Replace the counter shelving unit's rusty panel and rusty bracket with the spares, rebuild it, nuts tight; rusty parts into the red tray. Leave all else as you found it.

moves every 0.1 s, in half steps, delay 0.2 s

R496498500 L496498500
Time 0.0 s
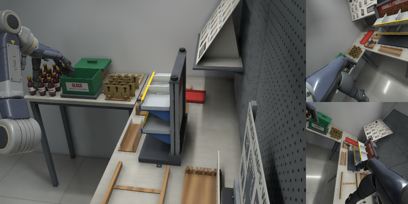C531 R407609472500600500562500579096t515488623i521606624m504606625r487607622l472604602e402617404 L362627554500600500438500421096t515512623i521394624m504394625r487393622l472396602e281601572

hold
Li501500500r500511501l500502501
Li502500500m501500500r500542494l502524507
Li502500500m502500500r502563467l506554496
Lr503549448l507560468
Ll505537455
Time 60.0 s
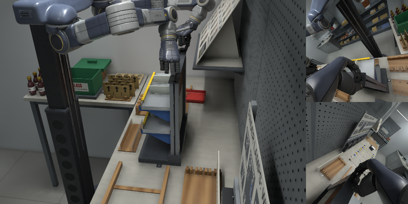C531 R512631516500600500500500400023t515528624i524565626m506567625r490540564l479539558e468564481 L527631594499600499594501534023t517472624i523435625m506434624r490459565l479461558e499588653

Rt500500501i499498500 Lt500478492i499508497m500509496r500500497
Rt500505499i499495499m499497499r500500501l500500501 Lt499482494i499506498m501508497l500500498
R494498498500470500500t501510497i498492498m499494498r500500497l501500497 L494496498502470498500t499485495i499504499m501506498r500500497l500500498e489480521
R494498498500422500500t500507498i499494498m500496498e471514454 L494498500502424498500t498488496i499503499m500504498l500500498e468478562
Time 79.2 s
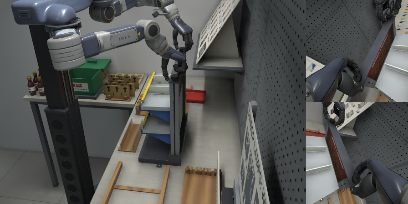C531 R510631515500600500594500533037t515520625i523572625m507573625r490540566l479539560e431579450 L526631594500600501437499578036t516479624i524427625m506427625r490459566l479461560e475588684

R500498500500594500500 L498500502500594500500
R500500500500602500500 L498504502500600500500
R500500500498610500500t500504500i500498500m500497500e604468567 L498500502500608500500t499498500i500502500m500503500
R498500500498614502500t500506500i500496500m500495500e601446585 L498500500502614500500t499496500i500503500m500505500
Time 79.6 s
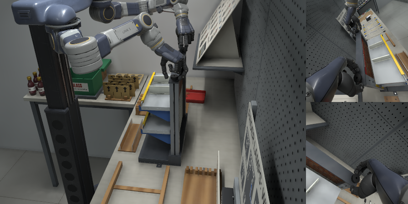C531 R511631516500600501593500463037t515520625i523572625m507573625r490540566l479539560e446581456 L526631594500600500503500600036t516479624i524427625m506427625r490460566l479461560e483602676

R496500500498616502500t500506500e584426594 L498498500502616498500i500503500
R494498500498618502500t500504500i500496500m500495500e566426595 L496498500500618500500t500497500i500504500m500504500e558438412
R494496500500612502500t500503499i500499500m500498500e552450586 L494498498502612500500t500502500e548404417
R494494500500572500500t501513496i500494499m499494498r500501498l500500498 L496494498502572498500t500501500i500501500m501500500e528426442
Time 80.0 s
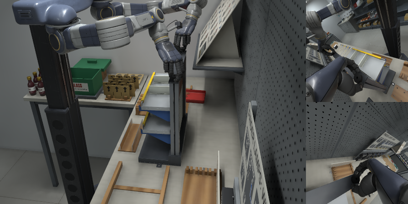C531 R511631516500600501532500405026t515527625i523568625m507568625r490540566l479539560e464568474 L526631594499600499579501562029t515476624i524431625m506433625r490460566l479461560e496596659

R494496500498528500500t502522492i499490497m499490496r500500497l501500497 Lt501491498i499502499m500503498r500500499l500500499
Rt503523492i499489497m499490496r500500497 Lt502475493i499509498m500511496r500500497l500500497
Rt503521493i498489497r500500497l501501497 Lt504462485i498517495m499517493l501500497
R496496500500494500500t502518494i498490497r500500497 L494498502500496500500t504462484i498515495m499516493r500500497
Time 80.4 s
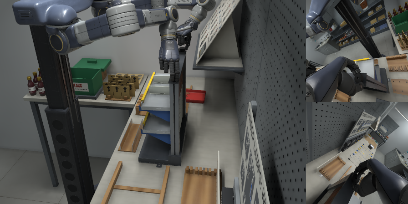C531 R511631516500600500499500400021t515530623i524567625m506565624r490540563l479539557e468565481 L526631594500600500594500534023t515473624i523436624m506436624r490460565l478461558e499586653

R496498498502456500500t502516495m500493497r500500497l500500498 L494500500500458500500t504466486r500500497l501499498
R494498498502410500500t502514496i499492498m500494498r500500497l500500498e462508445 L494500500502410498500t503471489i499511497m499514495l500500498e463506570
R494498500500390500500t501512497m500495499l500500498e447532422 L494498500502388498500t502477492i499508498m500511496r500500497l500500498
R496498500500386500500t501511497i500493498m500496499r500501498l500501498e433550415 L494500502500384500500t501484495i499504499m500508498l500500498
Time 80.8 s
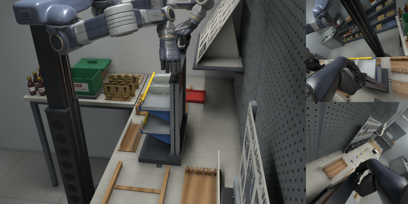C531 R511631515500600500533500406021t515530624i523567625m506565624r490540559l479539554e464565475 L526631594500600500578500563020t515472624i523437624m506436624r490460561l479460555e495587661

R498498500500386500500t500510498i499494499r500501498l500501498e418556414 L496500502498384500500t502489497i499501499m500505498r500499497l500499498e430488586
R496498500500388498500t500509498i499495499m501497499 L496500502500384500500t502492498i500499500m500504499l500499498
R496498502500398498500t500508498r499501499l500501499 L496500500500396500500t502495499m500503499r500499498l500499498e438456552
R496498502500412500500t499506498i500496499m500498499 L496500502498412498500t502494499i500501500m500505499r499499499e456458529
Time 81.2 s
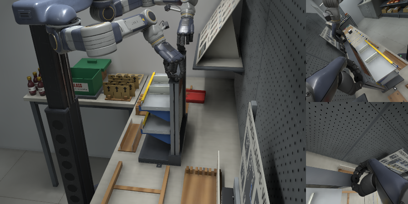C531 R511631515499600500593500463022t516530624i523567625m506565625r490541557l479541552e446576457 L526631594500600501503499600022t514472624i523435624m506435624r490459558l479459553e481584679

R496498502502420500500t499504499i500496499m500498499r500502499 L496502502498418498500t503489498i500504500m500507498l500499499e469470518
R498500502502422500500t499503499r500501500 L494502502500420500500t503485496i499505499m500509497r500498499e483486511
R496500504502422500500t499505499i499494499m500497499 L494500502500422500500e502508500
R496498504502422500500t500507499m500496499 L494502502500422500500t502489497i499504499m500507498r500499499e519526491
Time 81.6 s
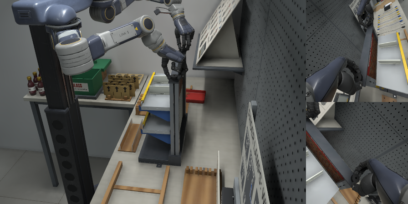C531 R511631515500600499597500526022t515530624i524568625m506566625r490542556l478541551e433584450 L526630594500600501443499582021t515472624i523436625m506435625r490458557l478458551e474577684

R496498504502420502500t500508498i499493498 L494502502500418500500t502491498i500503499m500506498e538540476
R494500504500414502500t501508498i500494498r500501499e529542510 L494500502500412498500t502492498e551522461
R494500504500406500500t501504499i500496499m500498499 L494500502500406498500t502493498i500503499
R494500502500398500500e566528528 L494500502500398500500m499507498e570468418
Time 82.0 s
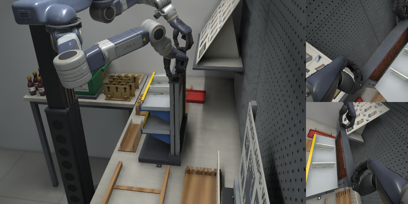C531 R511631515500600500564500577022t514530624i523567625m506566625r490543556l478541551e434593450 L526630594500600500406500534022t516472624i524435625m507434625r490457556l478458551e480582680

R494500502500392502500t502504499r500500501l500500501 L494500502500390500500t501491498i499504499m499508498
R492500503500388502500t502505499m500497499e593498552 L494502502502386500500t500488497i499505498m499509497e566458388
R492500503500384500500t502506499i499495499e594486562 L494502502502386500500t500487496i499506498m500509497e548436383
R492500501498384500500t502508498r500500499l501500500e592468570 L492500501502384498500e531436390
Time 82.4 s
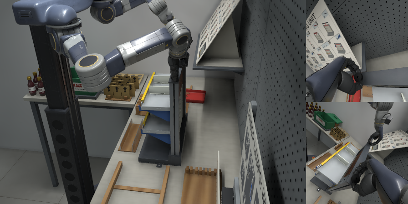C531 R512631515500600500489500599023t514529624i524567625m506566625r490543557l478541552e450597458 L527631594499600499410499456021t517472624i524435624m506435624r490457556l478458551e494575660

R492500503498400502500t501505499i500498500m500498500r500500499e574446563 L492498501502400498500t500492498i499503500m500505499e520458411
R492498501498442502500t500501500i501500500m501500500r500500499l500500499e542454539 L494498502500442500500t500499500i500501500m500501500e509484451
R492498501498476500500t500499500i500502500m500502500r500500501l499500500e517472519 L494500502500476500500t500501500i500499500m499499500
R492500501496490500500t500498500i500504500m500504500e511484513 L492500501500488500500t500502500i500497500m500498500e501494490
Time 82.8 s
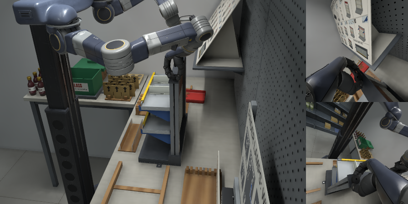C531 R512631516500600501429499570023t514527624i523566625m506565625r490543556l478541551e464588469 L527631594500600500458500409022t517472624i524435625m506435625r490457556l478458551e498565643

R494500500496512500500t500498500i500505500m500505500e498490498 L494500502500510500500t500503500i500496500m500497500e498490502
R496500500498560500500t501496499i500505500m500505500r500500501l501500501 L498498500500560500500t500504500i500497500m500496500e491506542
R496500500500600500500i500503500r500500502 L498498500500600500500i500498500e485536579
R496498500500616500500t502497500m500502500r500497504l501498503 L496498502498614500500t499503500m500497500r500501504l501502502e473554602
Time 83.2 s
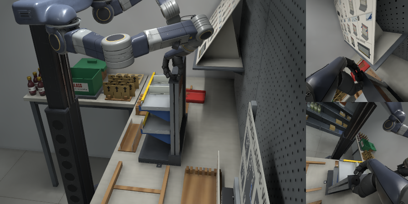C531 R511631516500600500441500580033t513523624i524571625m506571625r490543558l478541552e461586466 L526631594499600500444500417030t517476624i524431625m506431625r490457556l478458551e497564646

R496496502500618500500t501499500r500499503l500499503 L496498502498616500500i500498500m500498500l501502503e458558611
R498496502500616498500l501499505e411492452 L498498502498614498500l500501502
R500498502500610498500r500500502l501499504e418476464 L500498504498608498500r500500502l500501502
R500498502502596498500 L500498502498596498500m500499500r500500502
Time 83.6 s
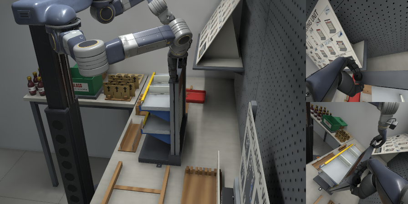C531 R511631515499600499523501597037t515521624i523573625m506572625r490541561l478540556e441585453 L526631594499600500401499489035t516478624i524429625m506428625r490458560l479460554e488575669

R498498500502586498500r500500502l500500502e455468489 L500498500498586498500t499501500l500500502
R498500500500582498500r500500502e474486494 L500500500498580500500i500499500r500500502l500500502
R500498500500578498500l500500501e494494500 L500500500498578500500r500500502
R500498500500578498500r500500502e510508501 L500498502498578500500r500500502l500500502
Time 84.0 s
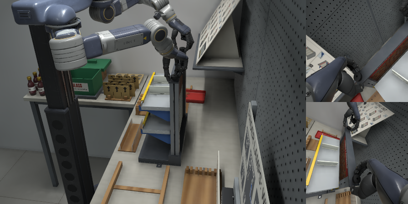C531 R510631516499600499579501561037t515521624i523573625m506572625r490541564l479539559e430578450 L526631594500600501416499554036t515479624i524428625m506427625r490458562l478461556e477583682

R498498502500580500500r500499501e534530506 L500498502500580500500r500500502
R498498502500586500500r500499501e553522516 L500498500500586500500l501500502e524580478
R500500500500594500500 L498500500500592500500r500501501e539592458
R500500500500600500500 L498502502500600500500r500501501
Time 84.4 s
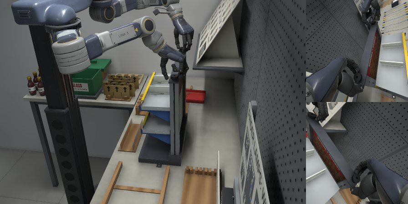C531 R510631516499600500600501504037t515521624i523573625m506572625r490540566l479539560e436582451 L526630594500600500462500593037t515479624i524427625m506427625r490458564l478461558e477596682

R498498500500608500500t500501500i500499500m500499500 L498500502500608500500t500499500m500501500r500501502l500500501
R496500500498614500500t500504500i500496500m500496500e601464579 L498500500500612498500t500496500i500503500m500504500r500501501e565486426
R496500500498616502500i500496500e590442592 L496500500502616498500
R496498500498616502500t500504500i500496500m500496500e572438595 L496498500502618500500t500496500i500503500m500504500e562440412
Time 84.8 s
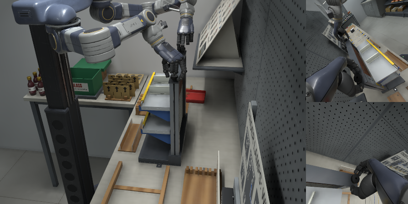C531 R511631516501600501572500431034t515522624i523571625m506571625r490540566l479539560e456575463 L526631594500600499540501592035t515478624i524428625m506429625r490459566l479461559e489602669

R494498500498616502500t500503500i500496500m500496500e556444592 L496498498502616500500t500497500i500503500m500504500e552406413
R494496500500582502500t500503500e534460564 L496496498502580498500t500502500i500503500e530420434
R494494500500534502500t500501500i500499500m501500500 L496494500502534498500i500503500
Rt501510498i499495499m500496499r500500499l500500499 Lt500494499i499501500m500502499
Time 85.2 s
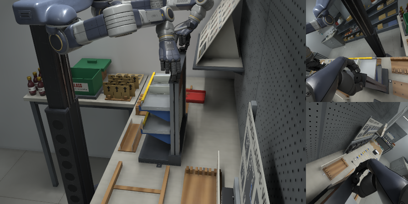C531 R511631516500600500503500400025t515526624i524567625m506566625r490540566l479539560e467563481 L526631594500600500593500537028t516476624i524432625m506434625r490460566l479461560e499587653

Rt502520494i499490497m500492497r500500497l501500497 Lt501478494i499507498m500508497r500500498l500500498
R498500500500500500500t502524492i499488496m499490496 Lt503464486i498514495m499515493r500500497l501500497
R498500500t501519494i499489497m499493497r500500497l501501497 Lt505461483i498516495m499516493r500500497
R496498500500486500500t502517495m500493498r500500497 L494500498500484500500t503470488i499510497m500514494r500500497l501499497
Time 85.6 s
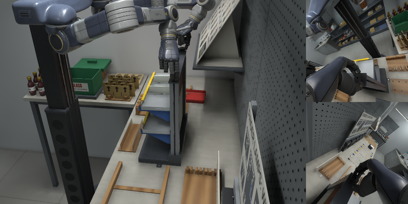C531 R511631516500600500500500400020t515529623i524566625m506563624r490540563l479539557e468563481 L526630594500600500594500534020t515472623i523437624m506436624r490460564l479461558e499586653

R496498498500442500500t502514496i498491498m500495499r500500497l500500498e478512464 L494500498500440500500t503473491i499508498m500513495r500500497e479504547
R496500498500400500500t502512497i499492498m500496499r500500497l500500498e458532431 L494500498500402498500t502477492i499507498m500510496r500500497l500500498
R494500500502386500500t501509498i499494499m500498499r500500497l500500498e442550412 L494500500500384498500t501483495i499504499m500508498r500500497l500500498
R496500502502384500500t500506499i499495499m500499500l500501498e428564407 L496500500500382500500t501488497i499501500m500505499l500500498
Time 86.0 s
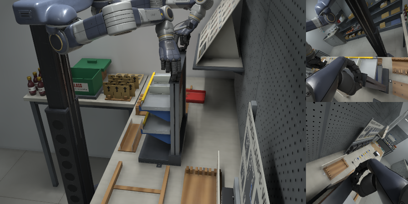C531 R511631515499600500540500408020t515529624i524566625m506563624r491540560l479540554e463566474 L526630594501600500574499568020t515471624i524437624m506436624r490460561l479460555e494587662

R498500502500386498500t499503499i499496499m501500500r499501498l500501498e414572410 L498500500500384500500t501492498i500499500m500504499r500499497l500499498
R496500502500390498500t499502500i500496499r499502499l500501499 L498500502498388500500t501496499i500498500m500503499l500499498
R496500502500402500500t499501500i500497499m500501500r500502501l500500501 L496500502498400500500t501497499m500502499l500499499
R496500502502414500500m500499500r500501502l500500502e430536463 L496502502498412500500t501493499i500501500m500505498r499498500e460464525
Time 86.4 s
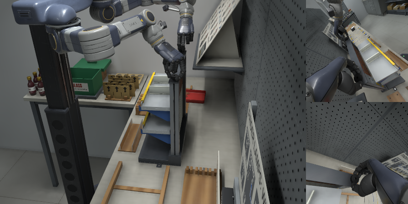C531 R511630515500600499595500470022t515528624i524567626m507564625r490541557l479541552e445579455 L526630594500600501496499600022t515472624i523435624m506435625r490459557l479459552e480582680

R496500504502418500500m500499500r500500502 L496502504500418500500t502487497i499504499m500508497e475488518
R494500504502420500500i499494499m500498500 L496500504500420498500t503479494i499508498m500512496e491506507
R494502504502422500500t501502500 L496500502500420498500i499509498m500513496r500499499e506504496
R494502504502420500500i500495499m500498499 L496500502500420500500t502481494e525516484
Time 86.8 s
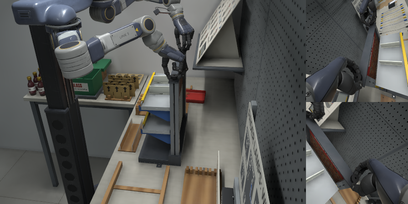C531 R511630515500600499595500532023t514529624i524568626m506565625r490542559l478541554e432586449 L526630594500600501438499579021t515471624i523436624m506434624r490457557l478459552e474578684

R492502503502416502500t501501499i500496499 L496500502500416500500t501483495i499507498m499511497l500499499e544534471
R492502503500412504500t501500499m500499499r500500501l501499501e537538514 L496502502500410498500t500486496i499505499m499509497
R492502503500404502500t501499500i499496499m500499500r500500502e557528524 L496502502500402498500t500490497i499503499m500507498r500500499
R492502503500394502500t501503500i499494499m500497500e576518535 L494502502500394500500t499492498i499502499m500506498
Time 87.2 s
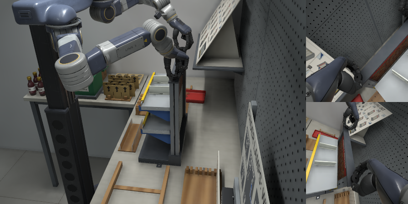C531 R512630515501600499558500581023t515529624i524568626m506565625r490541560l478541554e435595450 L526630594500600500404500527020t516471624i524436625m506435625r490457556l478458551e481581678

R492500501500388504500t502509498i499492498m500494498r499500500e591510548 L494502502502388500500t499495499i500502500m500505499
R492500501500384504500t502515496i499490497m500491497r500500498l500501498e596494559 L494502502502384500500e558446384
R492502501500382504500t502512497i499492498m500494498e596476567 L494502502502382500500t499493498i500504499m500508497e540436386
R490502501500382504500t502510498i499494499m500495499r500501497l500501498e588438570 L494500502502382500500i499503499m500507498e527452394
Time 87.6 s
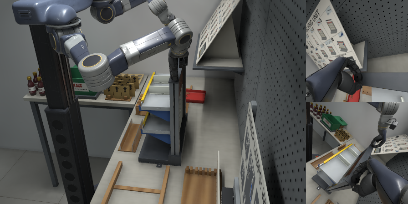C531 R512630515501600500479500598021t514528624i524565625m506564625r490541560l479540555e452597459 L527631594500600499415500447022t516471624i524435625m506434625r490457556l478458551e495572657

R490498501500408502500t502508498i499495499m500496499l500501498e562426558 L492498501502408500500t499494498i499501499m500505498e513464423
R492494501498456502500t503508498i500496499m500497499r500501498e530452532 L492494501500456500500t499493499i499502500m500507498e503478462
R492492501t502506499i500497499m500498499e511476515 L492490501t499490498i499504499m500508497
R492490499t502504499i500498499m500499499 L492490501t499486496i499506498m499510496
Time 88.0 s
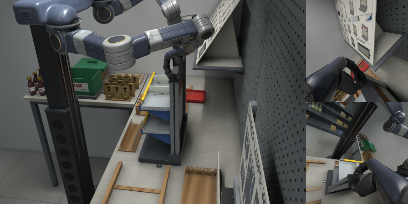C531 R512630516500600500425500566022t514527624i523565625m506564625r490542557l478542552e465585470 L527630594500600500464500407022t516472624i523435625m506435625r490457556l478458551e498563642

R492490499500500500500i500499500m500501500r500500501l501499501 L492492501t498488497i500504499m499507498
Rt501503499r500499502l501499502 Lt498491497i500502499m500506498
Rt501507499i499497500m500499500r500499502 L496496500t497493498
Rt501509498i499496499m500497499r499500500 Lt497495499i499502500m500505498
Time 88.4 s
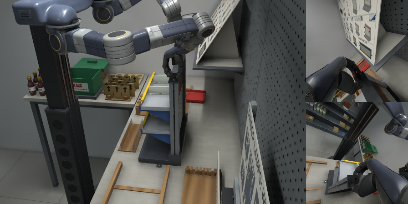C531 R511629515500600500425500566024t515526624i524566626m506565625r490542558l479541553e465583470 L526629594500600500464500407021t517471624i524435625m506435625r490457556l478458551e497563642

Rt501506499l500500499 Lt498494499m499507497
Rt501505499i500497499m500498500 Lt499492498m499508497
Rt501504499i500498499m500499500l501500500 Lt499493498m500506498
R494496502r500500501l500500501 L494496502t498495498i500501499m500505498
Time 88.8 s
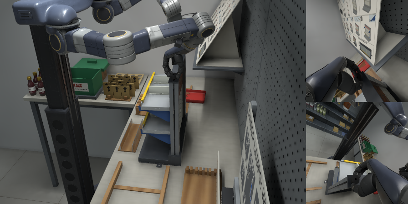C531 R511629515500600500425500566023t515527624i523565626m506564625r489542558l478541553e465583470 L526629594500600500464500407022t516472624i523435625m506435625r490457556l478458551e497563642

R494482502t501504499 L494484502t498496499m500504498e502504500
R492470501500504500500l500500501 L492474499500502500500t498496499m500505498r500500501l501501501e502504502
R485476509500512500500t501506499 L486478499500508500500t499491498i500502500m500507497e502506504
R479490515500520500500t501507499i499496499m500498499r500500499l501500500 L476488496500516500500t500485496i500504499m500510496e502510506
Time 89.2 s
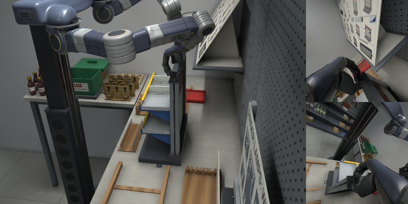C531 R511626516500600500425500567023t515527624i524565625m506564625r490542559l478541554e464582470 L526626594500600500463500407023t515473624i523436624m506435625r490457556l478458551e497563642

R473500520500530500500t501508499m500497499r500500498l501500499 L466496492500524500500t501483496i499505499e503516508
R466504522500536500500r500501498l500501498 L461502489500530500500t501484496r500500499
R462504522500536500500t500506499 L457506489500532500500t501486496i499504499l500499499
R462504524502536500500m500498499 L455506489500534500500t500489497i500503499m499508497e501514510
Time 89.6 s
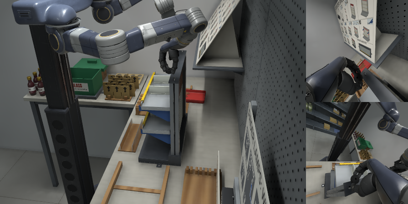C531 R505625519500600499441500581022t515528624i523566625m506564625r490542558l478541553e458582464 L519625592500600500448500415021t515472624i523436624m506435625r490457557l479459552e497565645

R462504526502538498500t500504499i500497500r500500501l501499501 L455506489500534500500t500491498i500502500m500507498
R464504526500538500500m500499500r500499501e458494473 L455506489500534500500t500493498i500501500m500506498
R464504524500536500500t500503499r500499502l501499502 L455506489500534500500t500494499
R466508522500536500500t500502499i500498499r500499502 L458510491500534500500t500495499i500500499m500505498
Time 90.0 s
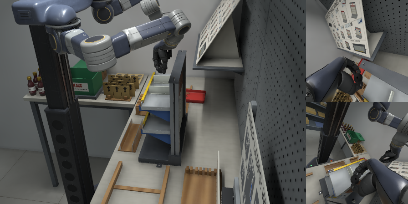C531 R498626525500600500466500594023t515527624i524566626m506564625r490542558l478541553e448582457 L510626589500600500427500431022t515472624i524436625m506435625r490457556l478458551e497566647

R473516520502538500500r500499503l500499502 L466520492500534500500t500496499r500500501l500501501e500502506
R479526515502538500500t500502500m500500499l500499502 L474530494500532502500i500499500m500504499e495494508
R485540509500536498500t500505499m500499499 L486542497500532502500t500493499i500501501m499507498e497506516
R492550505500536498500t500510498i499496499m500497499r500501499l501501500 L494552500500534500500t500488497i499503500m499508497e499518518
